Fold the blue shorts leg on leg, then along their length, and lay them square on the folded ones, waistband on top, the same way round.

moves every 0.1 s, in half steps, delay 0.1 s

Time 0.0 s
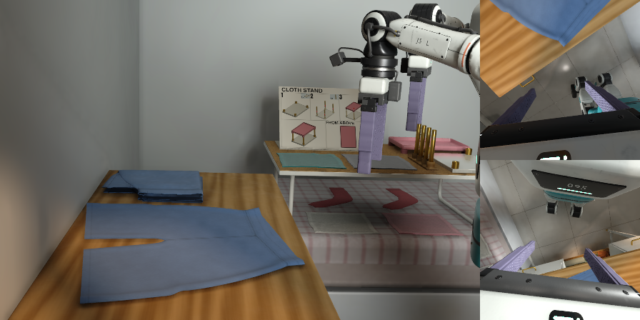C513 R612553616500600500463500407128e659500673 L568562537500600500537500593128e617513483

hold
R491498509500500504500 L492496505500498504500
R478494524503498512500 L483488514503496512500
R466492540506496517500 L475482525506496517500
R457490549508496521500 L467478530506494521500
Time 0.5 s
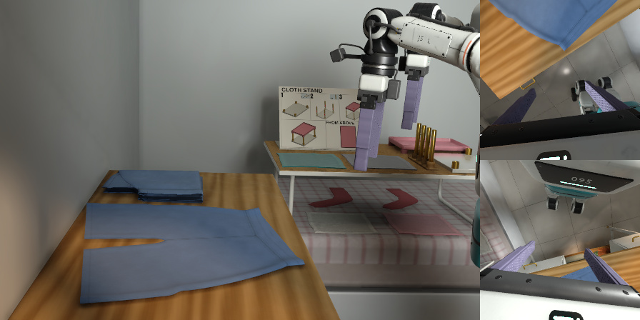C513 R609553620494600502464499407128e660500674 L565560539494600502535500594128e617513483

R450488556509496525500e520500520 L461474532507492525500
R444486560509496527500e525500524 L457470535509490529500
R442482562511496529500e523504526 L458468537509490529500
R440484563511496529500e521508528 L456468537509492529500
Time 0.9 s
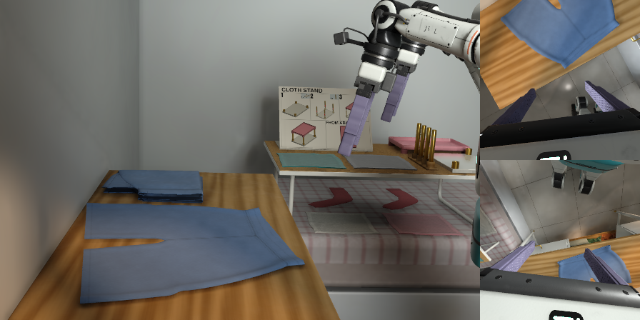C513 R596549634473596509468499405128e665501681 L555553547472596507527501596128e619509486

R444484560509496529500 L457470535509492529500
R450484556509496527500 L461472532509492527500e503494508
R457486547509496523500 L467474528507494523500e490502505
R462490540508498519500 L472478523506494517500e490502503
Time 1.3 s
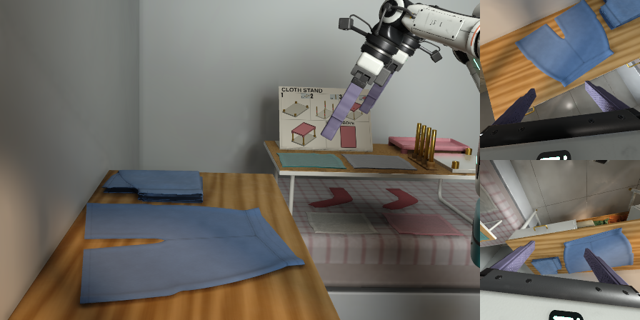C513 R585546645456589513471500404128e668503686 L548547554455589510522501598128e620507488

R477494527505500512500 L482486516505496512500
R491496511
R498498500500500502500
R500500498
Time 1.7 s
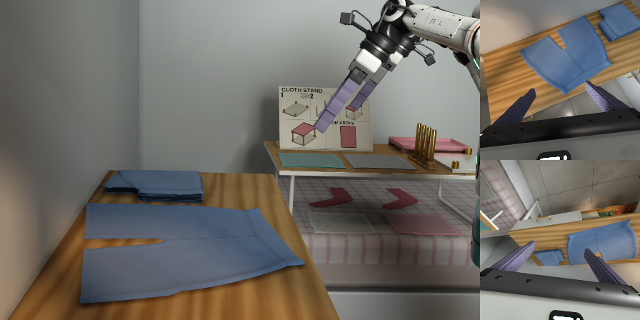C513 R581545650449585515471500404128e670505689 L544545556448585511520500598128e619507488

hold
B503500500
B511500499
B522500498
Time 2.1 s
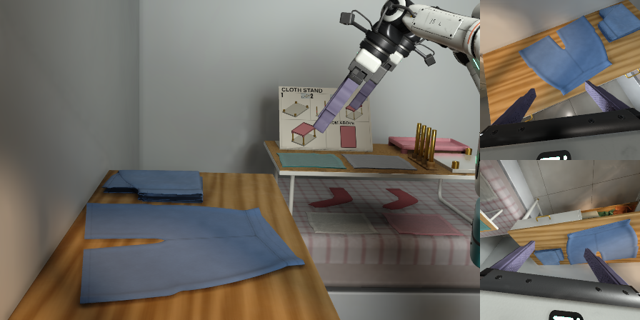C513 R580545650449584515471500404128e668505689 L543545557448585511520500598128e617507489

B533500497
B542500496
B550500495
B557500495
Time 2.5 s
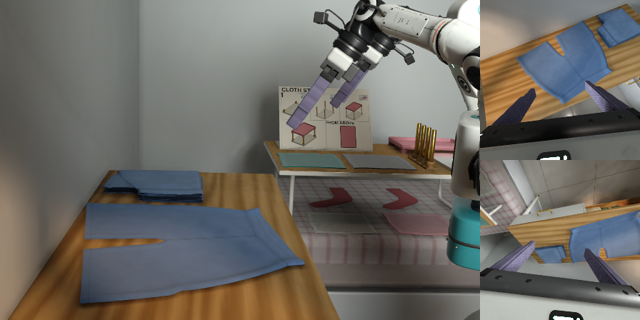C513 R567545657449585516470500404128e658505694 L529545564448585511521500598128e605507494

B562499495
B564499494
B565500494
B565500494
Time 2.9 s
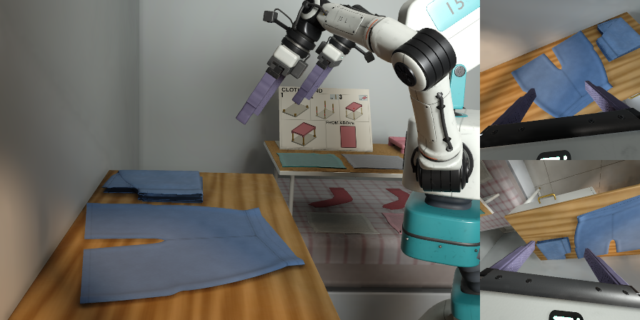C513 R539545671449585517468500405128e629505707 L500545579449585512523500597128e572507508

B563500494
B558500495
B552500495
B545499496
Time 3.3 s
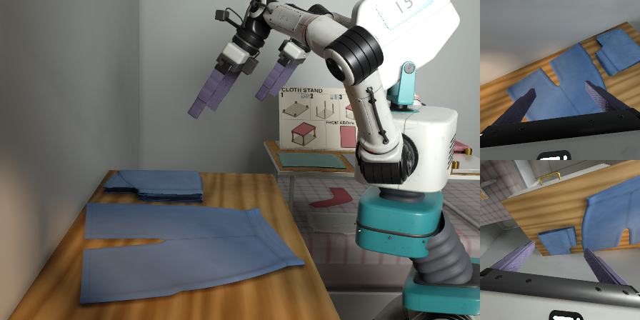C513 R518545682450585517467500406128e611505715 L477545590449585513524500597128e552507517

B537499497
B527500498
B516500498
L502498498500500502500
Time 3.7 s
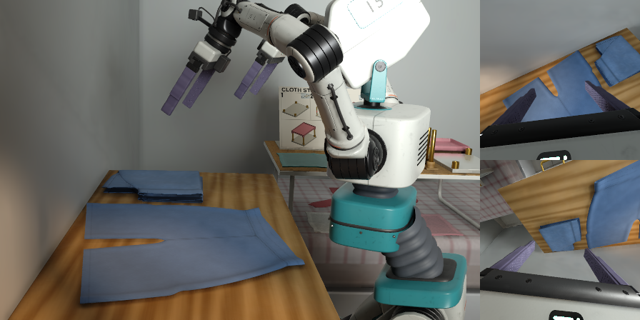C513 R505545689450585518466500406128e597505722 L464545598449585513525500597128e535507525

hold
hold
hold
hold
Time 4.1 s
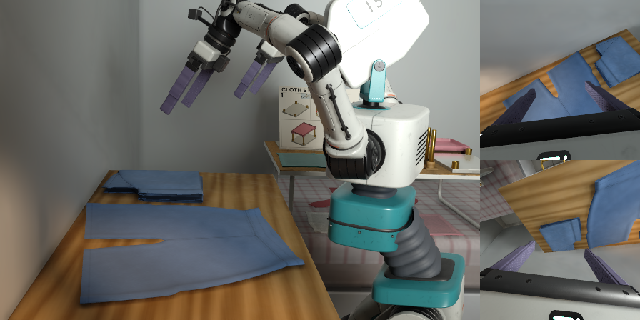C513 R505545689450585518466500406128e596505723 L464545598449585514525500597128e534507526

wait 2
L500500498
L497498494
L496494484500498502500
L493490475502496504500
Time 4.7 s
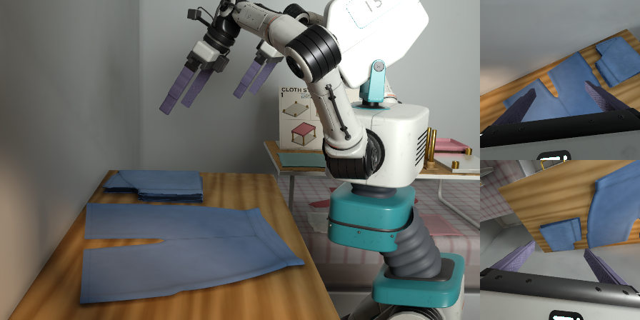C513 R505545689450585518466500406128e596505723 L463545597449585514525500597128e534508525

L490490465504496504500
L489488455504494504500
L488486447505492506500e517520468
L487486439505492508500e520524464
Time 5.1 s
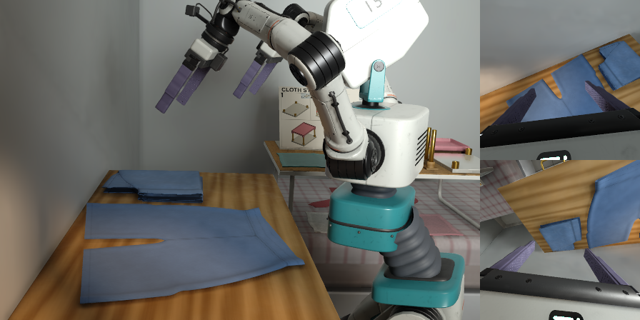C513 R505545689450585518466500406128e596505723 L461542590446583514522498598128e536511520

L487488433507492505500e518532460
L488492427507492505500e515542456
L488498425507492505500e513548454
L488504427509494505500e511554457
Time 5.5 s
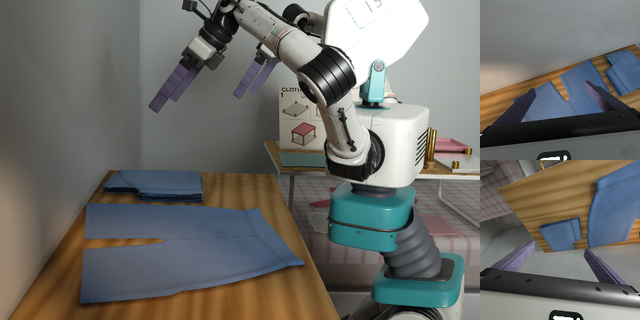C513 R505545689450585518466500406128e596505723 L459540575441579515516494598128e540518511

L488510429509496505500e508562459
L489516433509496505500e502568462
L488522443508498503500e494572466
L485530455508500503500e487574475
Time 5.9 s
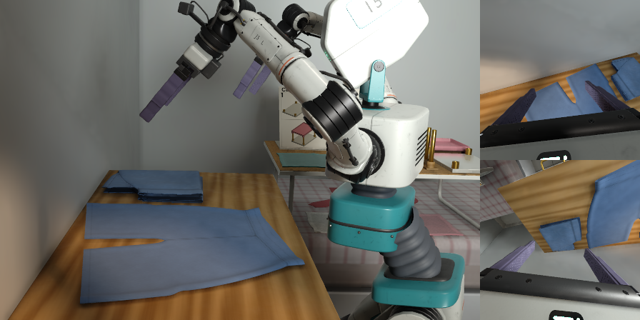C513 R505545689450585518466500406128e596505723 L456542559437576519514487598128e541533502

L482536468508504503500e480580482
L480536484506508503500e469580491
L478536504506510503500e462576500
L478536522506512501500
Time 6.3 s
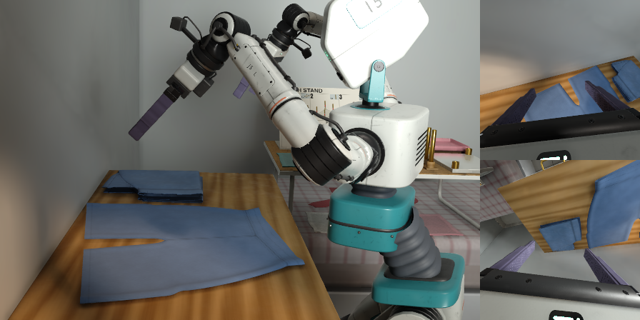C513 R505545689450585518466500406128e596505723 L452549552436573526518481596128e536551497

L476540543508512497500e450564519
Re500496502 L478546561513508491500e441556530
L480552577516504484500e441542532
L487550586514502480500e446526536
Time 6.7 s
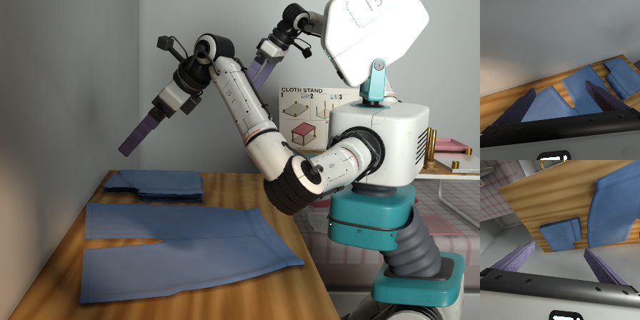C513 R505545689450585518466500406128e596504723 L447558561441572537525473593128e525565502

L494548591512502477500e448516538
L498542595508504479500e448502542
L502536598504504481500e450496544
L508530598502502482500e453488545
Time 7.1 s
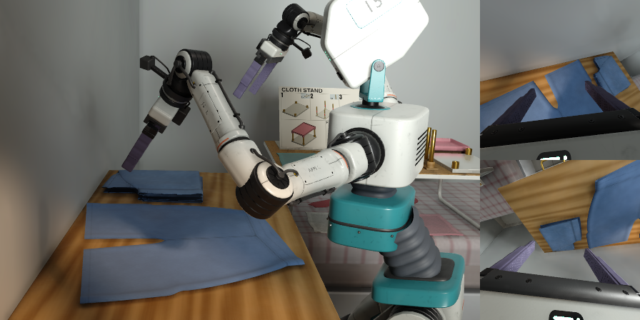C513 R505545689450585518466500406128e596505723 L445569581454577545522461589128e513569510

L512526593498502484500e455480547
Re498500500 L513522587493502489500e461474548
Re498500500 L514520579491500491500e465468548
L516516571489498493500e469466548
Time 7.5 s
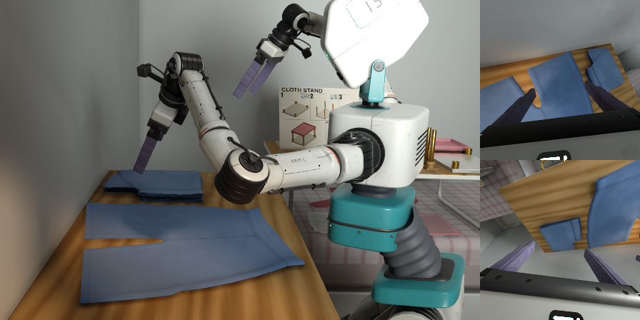C513 R505545689450585518466500406128e596505723 L448574602464582543518461590128e503565521

L517514563487498495500e475458545
L516510553484496500500e480452542
L511508543484494502500e484452542
L508506533484492504500e490450539
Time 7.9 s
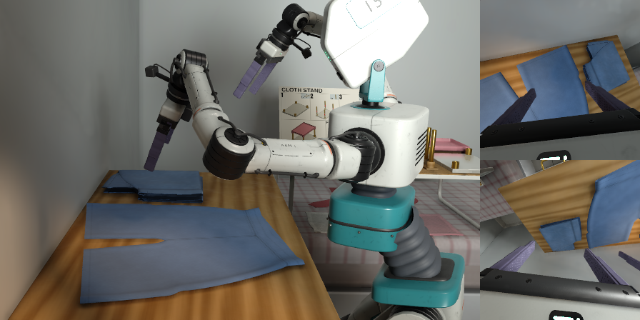C513 R505545689450585518466500406128e596505723 L451578617465588532514471595128e496553534

L505504526485492506500e496450535
L502500518485492506500e498452534
L499498510485490508500e501454530
L496496504485488510500e505454528
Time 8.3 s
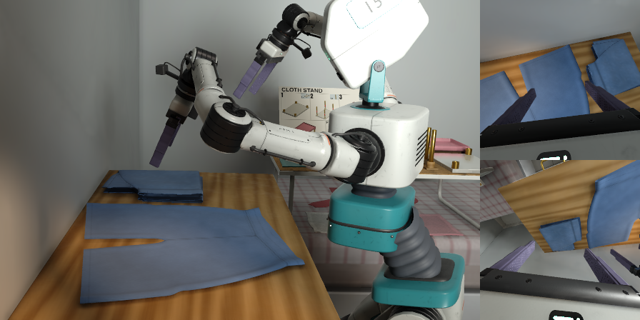C513 R505545689450585518466500406128e596505723 L452578622461590520509482598128e495544540

L494494501487490509500e507458523
L492492497489490509500e508462519
L491492493491490509500e510466517
L493492493491490507500e510472515
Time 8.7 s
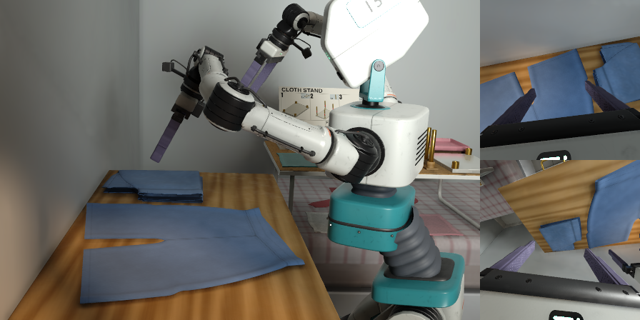C513 R505545689450585518466500406128e596504723 L451577622453588507502493600128e497535546

L493492493493492507500e507476513
L493494495495494507500e507480509
L495494494496496504500
L498496496496496502500
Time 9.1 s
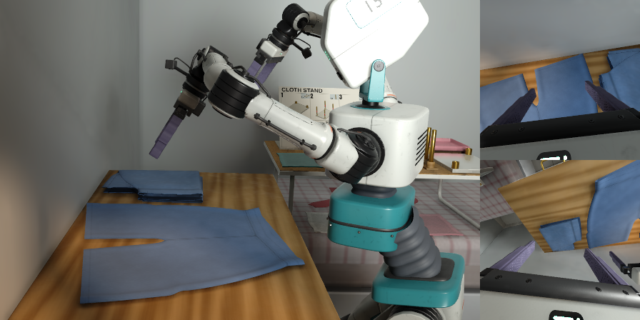C513 R505545689450585518466500406128e596505723 L449576621448586499496499600128e498529549

L498498498
hold
hold
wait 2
R503518488500496496495 L491510509500500500495
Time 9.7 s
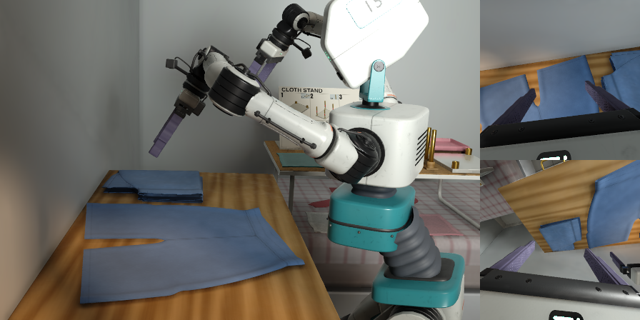C513 R505545689450585518466500406128e596505723 L449575620447585497494500600128e499529550

R503538475499492494487 L482520518500500500487
R503552470499490492500 L475528525
R504558465499488490481 L469532529500500502491e491506527
R508566459499486488500 L465536532
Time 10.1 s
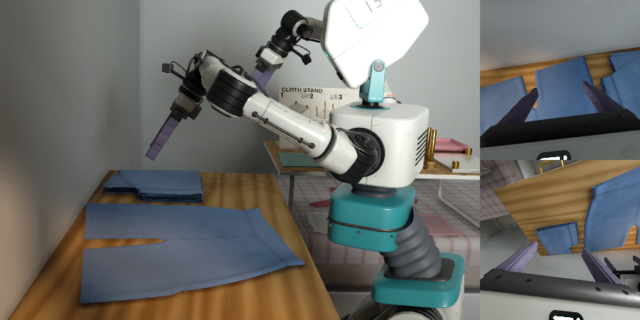C513 R506552685452587515471501404115e593506724 L445579624448585496494500600115e497530553

R507572453499484488490e473508495 L463540534500500500489
R507580451499484488500e469508493 L460542538
R509582449499482486489e463512492 L458542541502500502490
R511584449496482484500e457518491 L458544541
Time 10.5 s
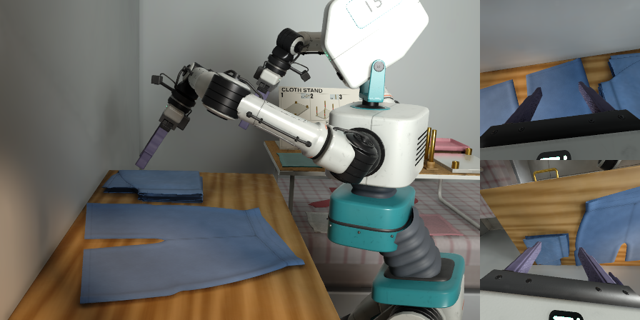C513 R507568675459591510482503402096e587508722 L437587631447585496493501600095e494533562

R510586447497482486489e453520489 L456546541500502500489
R508584447499482486500e448522485 L456546543500502500500
R509582449499482486491e448524481 L458544541500500502491
R509578453499484486500e450526481 L460542538
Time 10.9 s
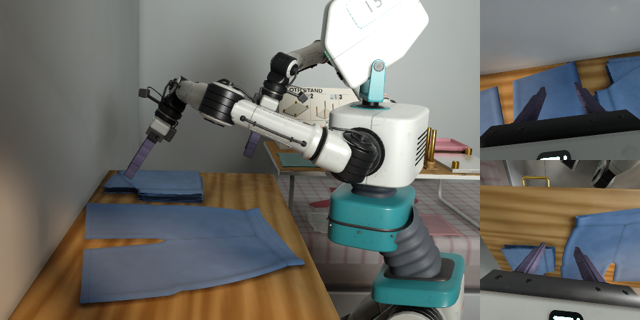C513 R509587663468595504496503400074e576512719 L427598640448585497494500600074e492539573

R509574455497484488492e451526479 L462538536502500502492
R508568459497486490500 L465536532
R506560463499488490495 L469532529500502502495
R505550467499488490500 L473528527
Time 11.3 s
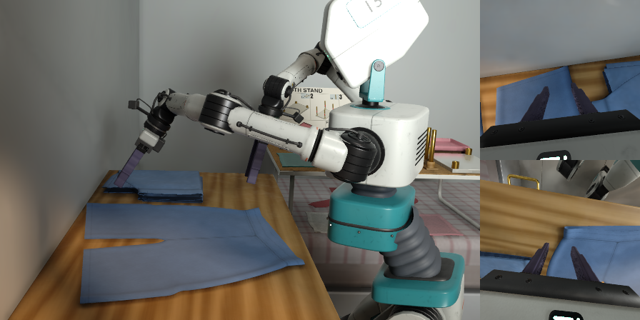C513 R511603653477597499508501400057e566517715 L419606648447585497493500600057e491546585

R505542473497490492500 L478522522
R502524486 L489512513
L496502504
hold
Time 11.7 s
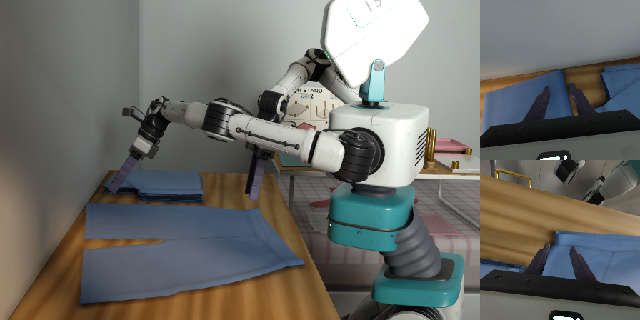C513 R512612648483598497515500401052e559522712 L414611653447585497494500600052e492551593

R500500500
R500504500 L500504500
R502518500 L494518499
R502536500 L490536499
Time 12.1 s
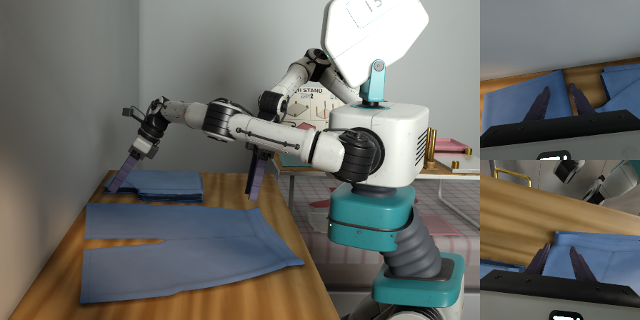C513 R512613647483598497515499401052e559522712 L414611653446584497494500600052e492551592

R500544500e489510491 L486544500
R500542500 L488542499
R500530500 L492530501
R500518500 L498520500
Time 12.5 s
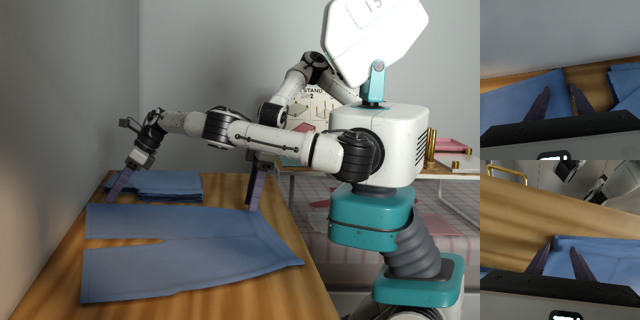C513 R512621647483598497515500401052e557525710 L412620653447584497494500600052e492557594

R500512500 L500512500
R502512500 L500512498
hold
hold
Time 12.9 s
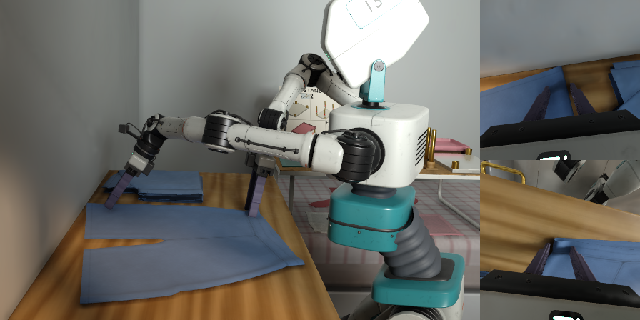C513 R512624647482598497515499401052e556526710 L411623653446584497494500600052e492558595

hold
R502506498502500500494 L500506496500500498494
R502506496502500500488 L499506494500500498488
R501506494 L499506492
R501506494500498498482 L502506496502500500493
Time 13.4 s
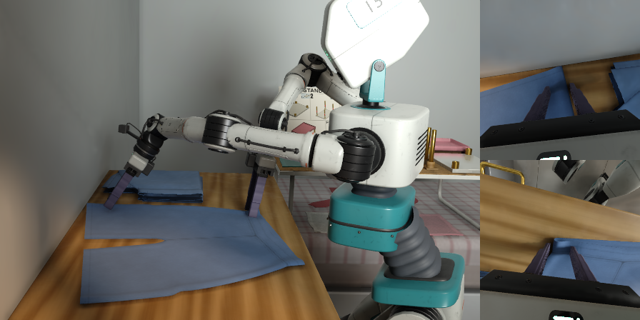C513 R513624647482598497514500401052e556526710 L411623652446584497494500600041e492558594

R502506496 L501506494
R502506498502500500494 L499506494500500498494
R502506496 L499506494
R502506496502500500493 L501506494500500500494
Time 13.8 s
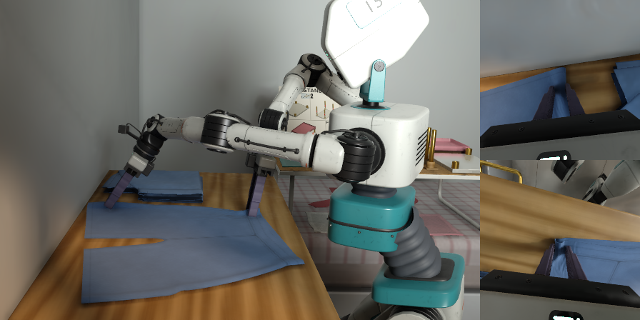C513 R513624645482598496515499401028e555526709 L411623651446584497494500600028e491558592

R501506494 L501506492
R502506496502500498494 L499506492500500498494
R503506494 L499506494
R503506494500500500494 L499506494500500500494
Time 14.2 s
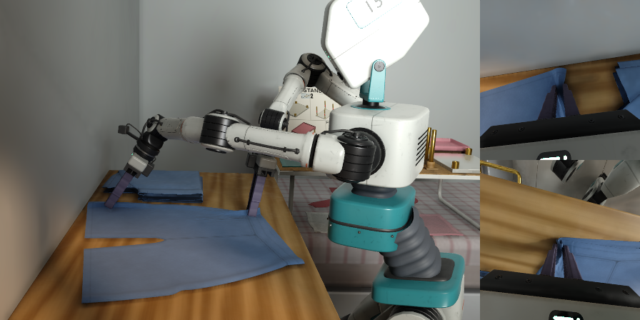C513 R513624644483598497515500401016e555526708 L412623650446584497494500600016e491558591

R503506494 L499506492e499490492
R501506494500500498495 L499506492500498498494e502494496
R501506494500500498495 L501506492500498498494
R503506494 L501506492
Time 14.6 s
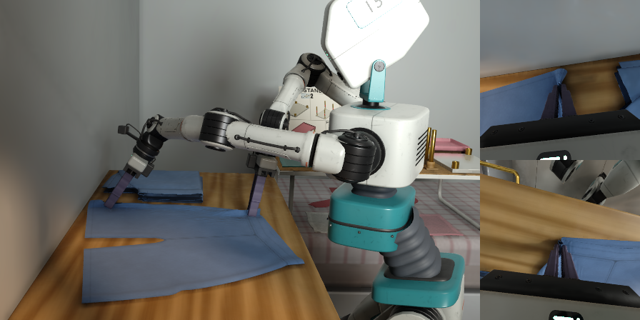C513 R513624643482598497514500401007e554526707 L412623649446584497494500600008e491556590

hold
hold
hold
hold
hold
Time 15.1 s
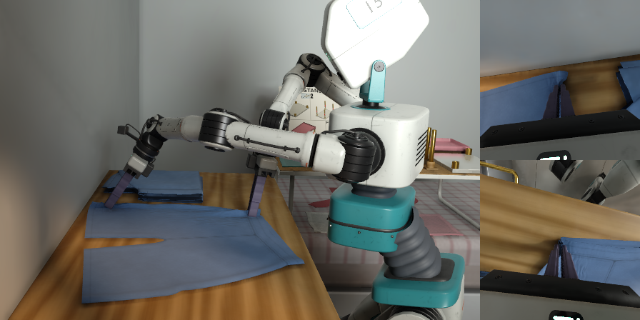C513 R513624643482598497514500401006e554526706 L412623648446584497494499600004e490556589

R502498498 L500498498500502500500
R504490496 L500488498
R503482494500504500500 L500478498502502500500
R503474494500506500500 L502470498504504502500
R503468490500506500500 L502464496504504502500
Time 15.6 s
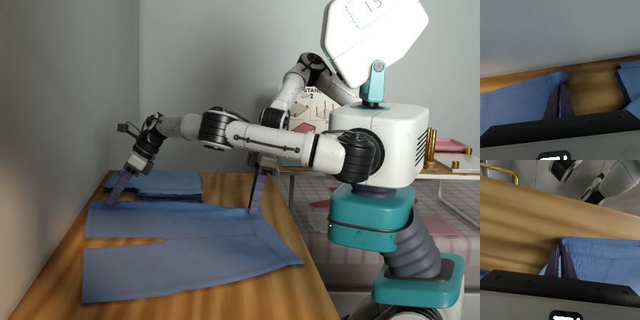C513 R514621642482598497513500401006e555524706 L412620647446584499495498600004e490554585

R503466488500506500500 L504462496504504502500
R503466488500506500500 L506460495504504502500
R504466485500506500500e508480485 L505458491506506501500
R504466483500508498500e508478481 L505456489506506503500
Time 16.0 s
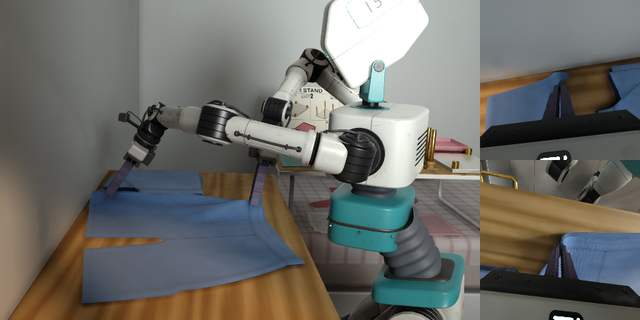C513 R514614639482598498508500400006e557521704 L413611646445584503499495600004e489550579

R504466479500508498500e506482481 L505456487506504503500
R506468479500508500500e504486483 L507460487506504501500
R506470479500508500500 L506464485506506501500
R504474479500506500500 L506464485506504501500e504480465
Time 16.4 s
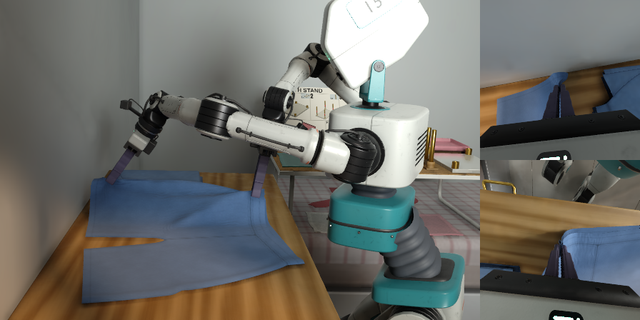C513 R515607635483598499503500400006e558518701 L414603644444582509502491600004e489546573

R504478481500504500500 L506470485506504501500
R504482483500504500500 L507474487
R505488487500504500500 L505482487502502502500
R503494494 L501488494
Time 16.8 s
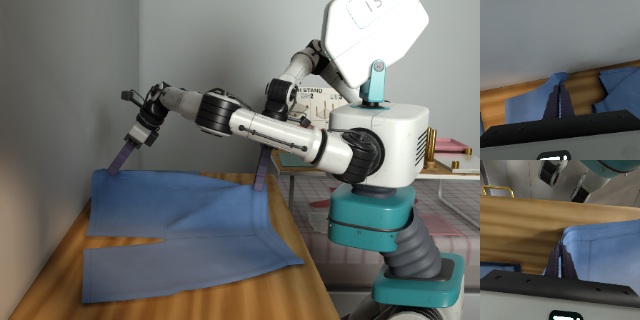C513 R516602631482598500499500400006e558516697 L416596640444581514505487599004e490543565

L500496498
hold
R500500500
hold
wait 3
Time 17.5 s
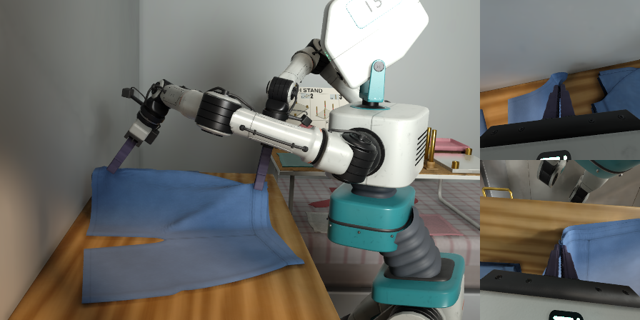C513 R516601630482598500498500400006e558515696 L416595640443581515506486599004e490542564

hold
B499500506
B500500518
B500500532
R500500498 L498500496 B500500545
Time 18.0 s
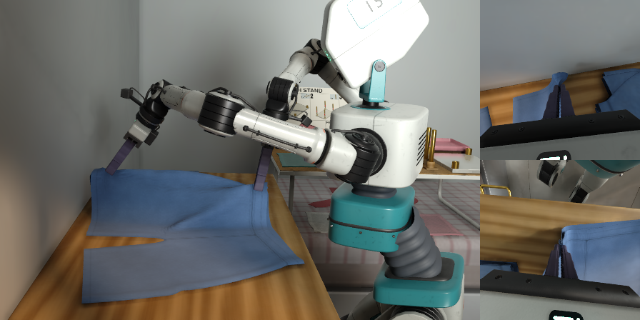C513 R516601627482598499501500400006e556515695 L415595633443581513502486599004e492542561

B500500556
B500500564
R500500498 L500500498 B500500569
B500500572
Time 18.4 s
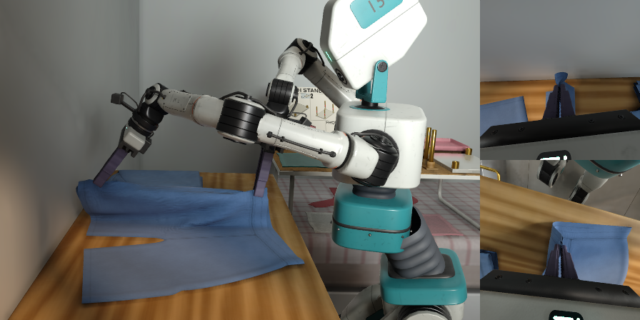C513 R516601609483598496522500402006e541515683 L416595594441581501482486597004e507542538

R500500498500500500490 B500500573
B500500570
B500500565
B500500557
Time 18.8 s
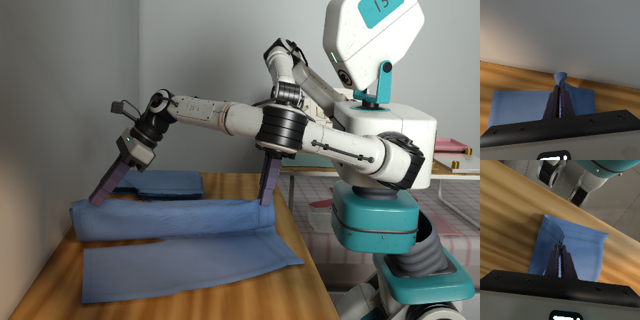C513 R519601593484598493540500408005e531515672 L424595559442581490464486592004e522542524

B500500547
R500498502 L500500502 B500500536
B500500523
R500500502 L498500502
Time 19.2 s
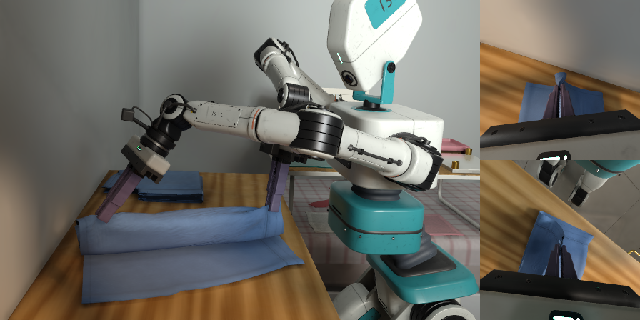C513 R523601582485598491552500415005e523515661 L434595536444581482452486587004e537543513

L498500504
R498500502
hold
hold
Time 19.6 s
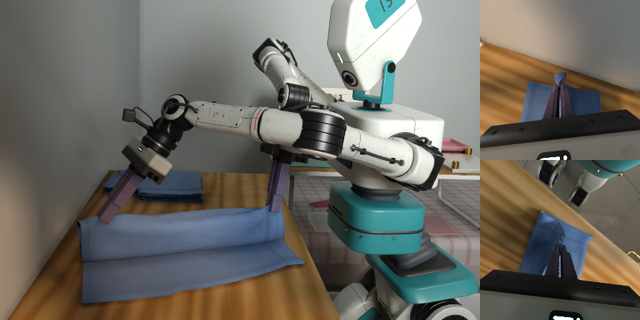C513 R523601582485598491552500415005e522515660 L434595536444581482451486586004e538543512

L500500500
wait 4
Re492510501
Re478526502
Re468540503
Re466546502
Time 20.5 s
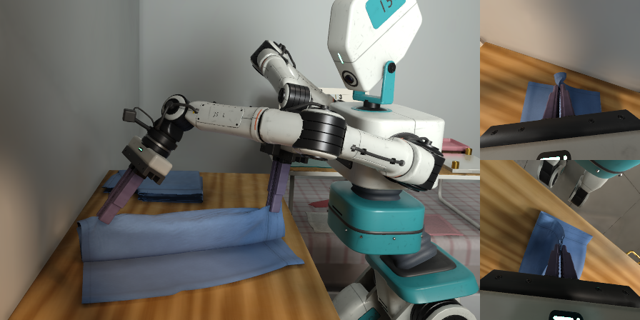C513 R523601582485598491553500415005e520518660 L434595535444581481451486586004e538543512

Re470546501
R500502498e481534496 L502502498506500503500
R502504496500502500500e491520493 L502502496513502507500
R504504496502504502500e497508488 L503504492515502508500
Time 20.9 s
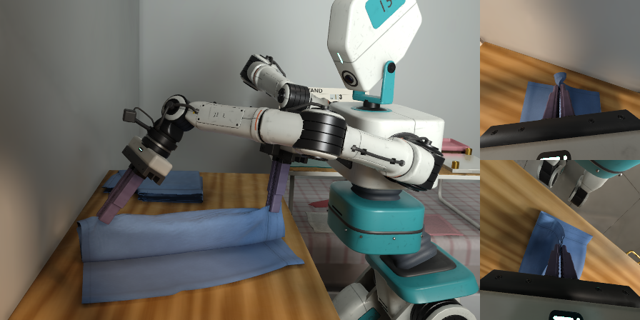C513 R523602582485598490552499415005e514527661 L434595535443581483451484586004e539543511

R506504495502504502500e501502488 L503506492517502510500
R505506493502504500500e505498487 L505506491521502512500
R505508491502504500500e504500485 L505508489526502513500
R505508491502506502500 L505510489528502513500
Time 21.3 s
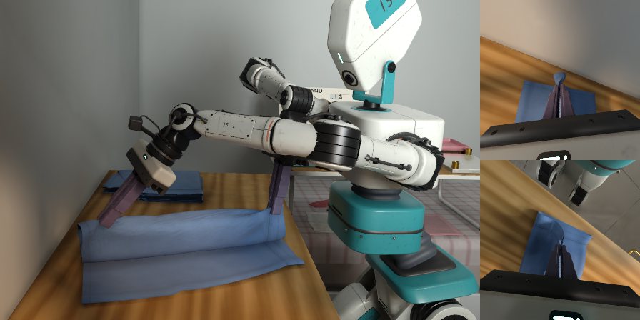C513 R524603581485599492550501413005e514528658 L435596534437578495455469583004e544546503

R505510491502506502500 L505510487530504515500
R507510491502506502500 L507510487532504517500
R507512489502506500500 L506514485532504517500
R507512489502506500500 L507514487532504517500
